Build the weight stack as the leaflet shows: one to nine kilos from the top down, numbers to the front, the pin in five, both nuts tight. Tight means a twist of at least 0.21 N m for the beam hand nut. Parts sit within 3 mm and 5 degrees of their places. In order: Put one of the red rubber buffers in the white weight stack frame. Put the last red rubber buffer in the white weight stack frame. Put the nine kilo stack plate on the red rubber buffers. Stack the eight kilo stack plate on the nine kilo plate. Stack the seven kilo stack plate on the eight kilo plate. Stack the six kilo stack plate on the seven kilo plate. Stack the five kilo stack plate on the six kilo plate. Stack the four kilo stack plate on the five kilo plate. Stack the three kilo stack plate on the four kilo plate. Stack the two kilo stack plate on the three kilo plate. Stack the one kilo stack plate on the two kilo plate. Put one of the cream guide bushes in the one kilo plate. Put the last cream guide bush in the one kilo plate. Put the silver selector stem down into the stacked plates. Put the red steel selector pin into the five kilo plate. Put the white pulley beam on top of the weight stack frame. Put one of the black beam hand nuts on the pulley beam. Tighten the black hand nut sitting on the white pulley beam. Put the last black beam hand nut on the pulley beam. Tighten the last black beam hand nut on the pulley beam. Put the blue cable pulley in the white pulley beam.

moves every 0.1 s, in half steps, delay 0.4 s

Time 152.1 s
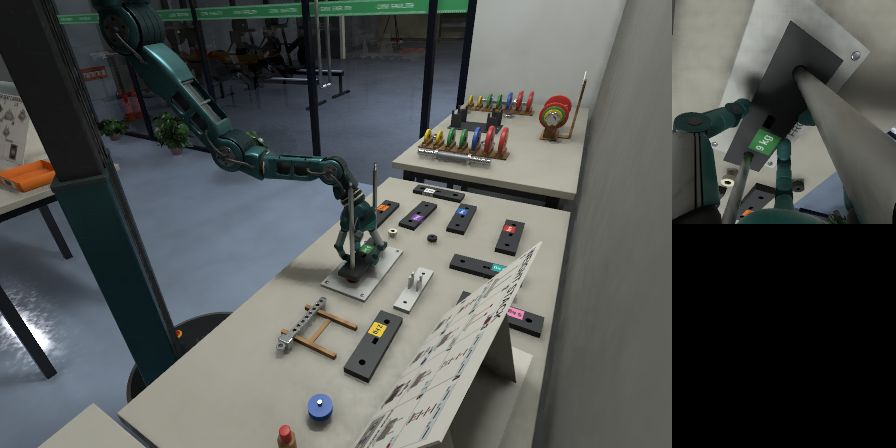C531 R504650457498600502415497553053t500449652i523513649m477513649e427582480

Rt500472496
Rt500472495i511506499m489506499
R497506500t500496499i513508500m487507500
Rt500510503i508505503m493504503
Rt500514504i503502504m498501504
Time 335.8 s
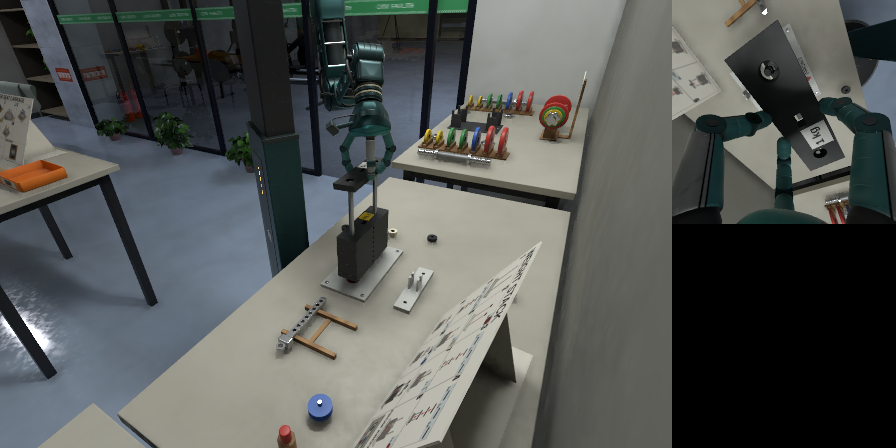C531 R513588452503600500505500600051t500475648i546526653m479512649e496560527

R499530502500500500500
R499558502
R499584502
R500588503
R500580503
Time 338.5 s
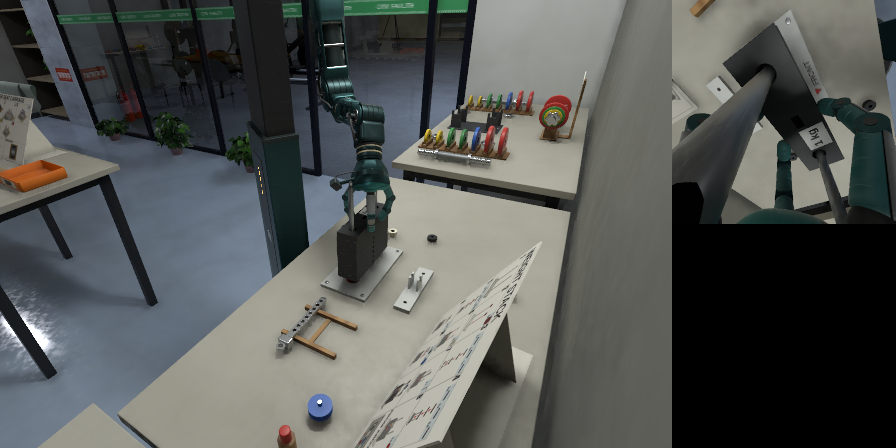C531 R513620451502600501506499600071t500457652i544526652m468519652e495561532

Ri499499500
hold
hold
Rt500510500i491495500m509495500
Rt500524501i484491500m518490500
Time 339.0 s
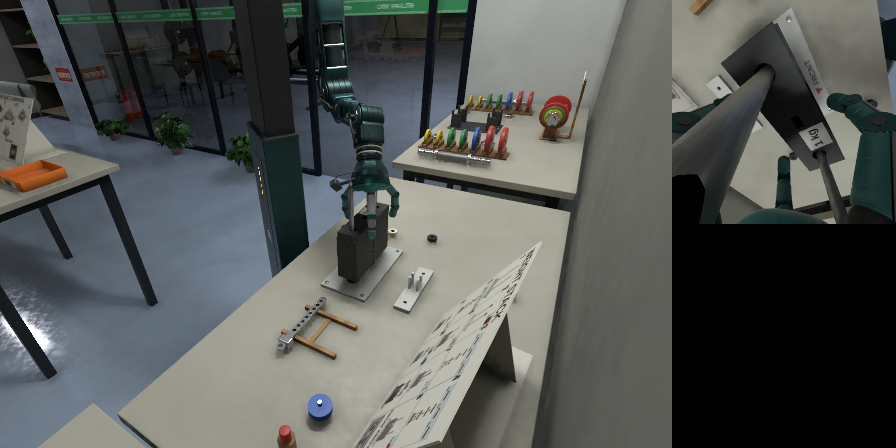C531 R513621452503600500506500600110t500438652i555532652m445532653e495561533

Ri486492500m516491501
Rt500520500m514492501
Rt500515499i489494499m513493500
Rt500518498i485491499m513492500
Rt500522496i483490498m512493499
Rt500523494i482489497
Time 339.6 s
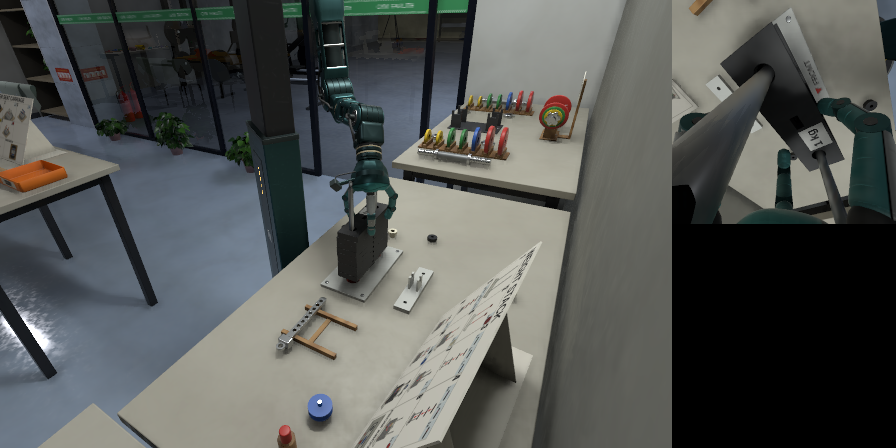C531 R513621452503600500505499600077t500458653i544526653m459523653e495561533

Rt500525492m509495498
Rt500523490i481489497m510494497
Rt500519490m511494496
hold
R499498502
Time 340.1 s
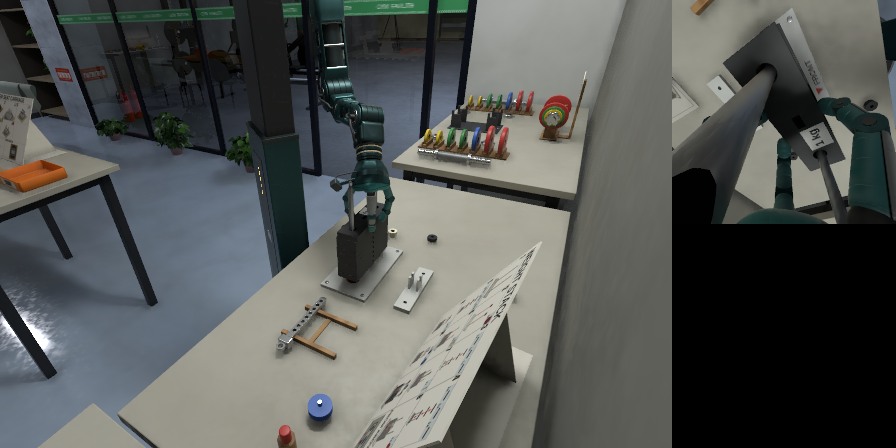C531 R513621451503600500505500600056t500472654i546526653m475514653e495561533

R499490502t500489502m494503501
R499484502t500481503m490506502
R498484499t500475504m487508502
R501490498498500499500t500481502m490506501
Rt500495501m499501500
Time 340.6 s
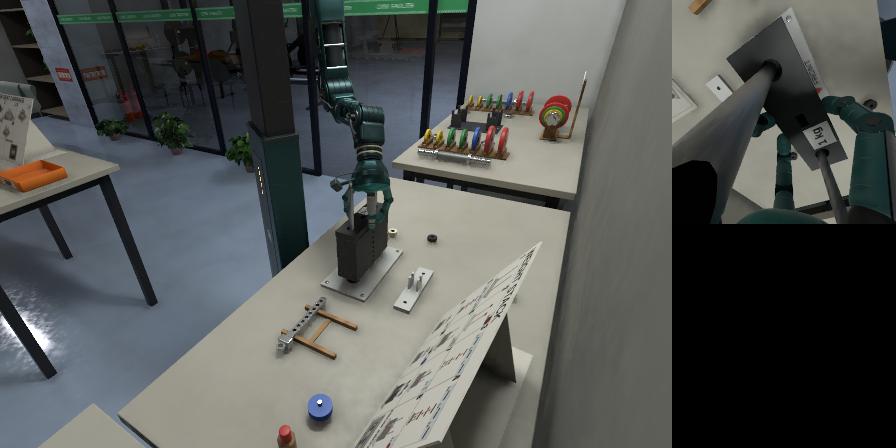C531 R513621451502600501505499600047t500481650i549528653m482510651e495561532

R504496498t500511500m506497499
hold
R502496497
R498492499500500500500t500520495i484491497m505497499
R497490500t500528490
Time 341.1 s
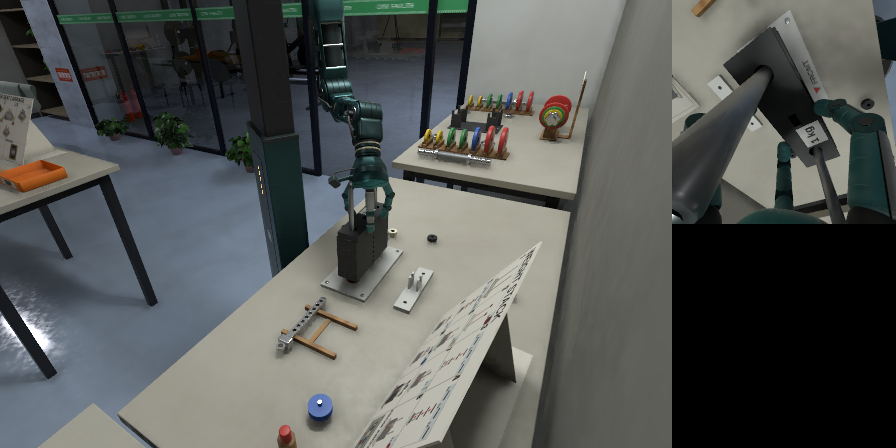C531 R512619452503600500506500600070t500455654i541524653m468519654e495562533

R496492502500502500500t500530488m502498500
R495498506503502500500t500526486i486492497m502499499
R498498503t500499500m503498499
R499498502t500484507m505497498
hold
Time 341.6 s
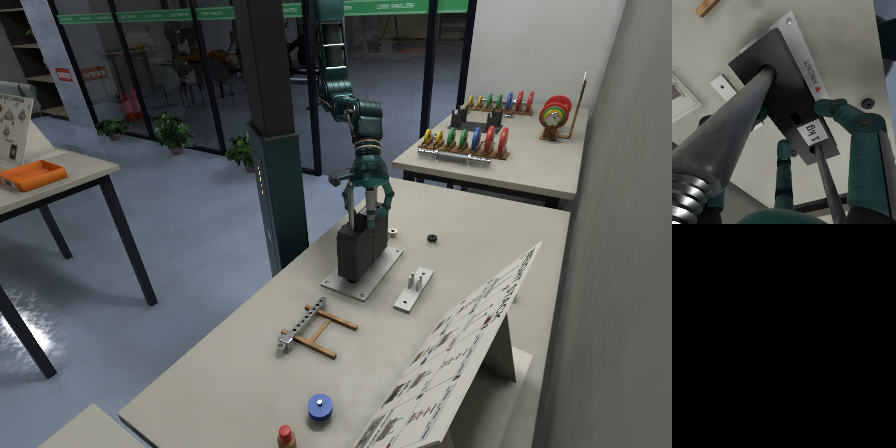C531 R513617451504600499505500600052t500474653i539522653m473516653e495561533

hold
R499498502500500500500
hold
R497494500
R496492499
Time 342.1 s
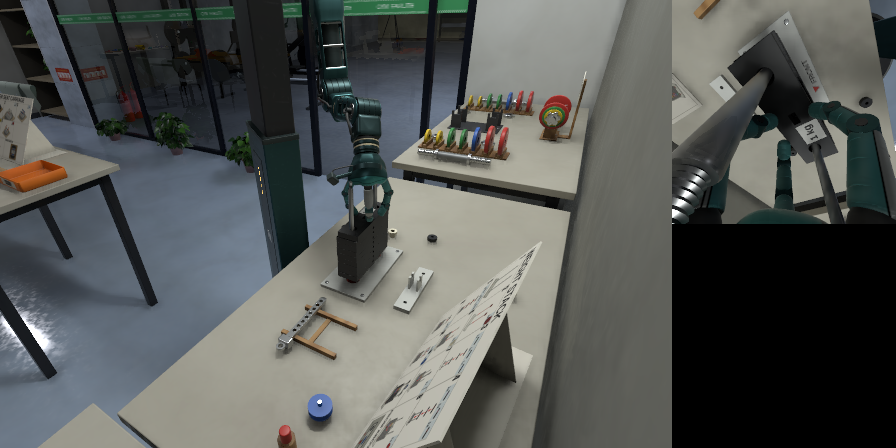C531 R512617452504600500507499600047t500480649i536521653m471517654e494562533

R498494499500500500500
R500498500t500495502
hold
Rt500496502
hold
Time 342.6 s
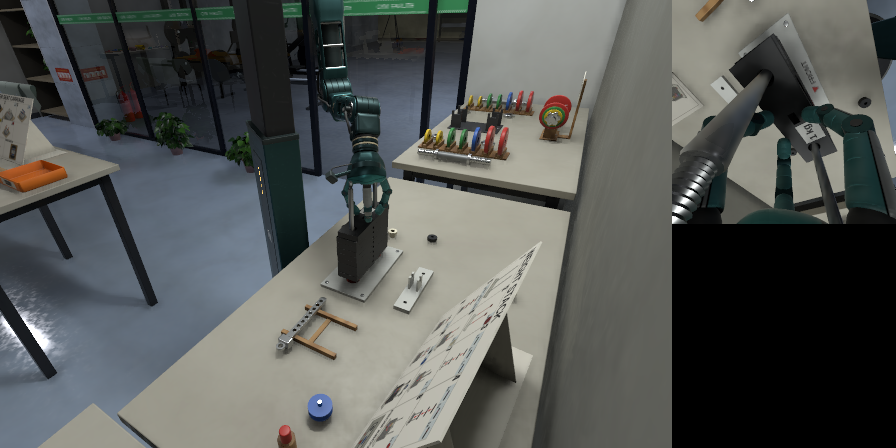C531 R511616452504600500507499600038t500478650i527516650m475514652e494562533

R497498500
R496498499500502500500
R496502499
R497508500
hold
R502502501
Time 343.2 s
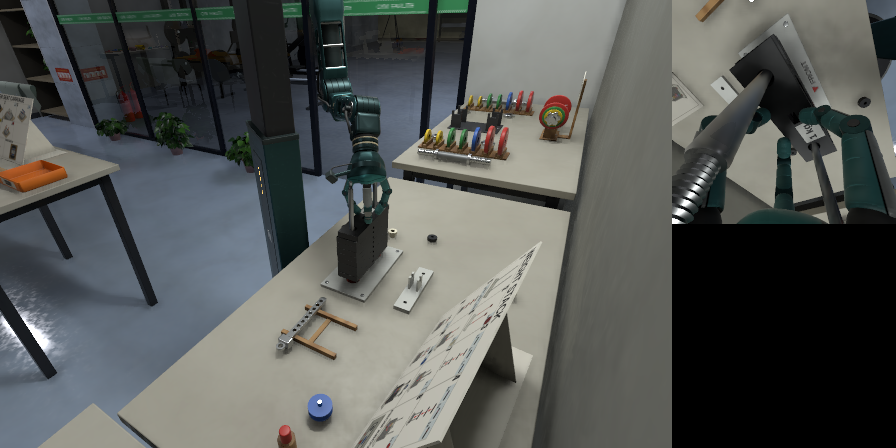C531 R511615452504600500507499600040t500473653i525515650m476514652e494562533

hold
hold
R500494500
R500490500
R498492499
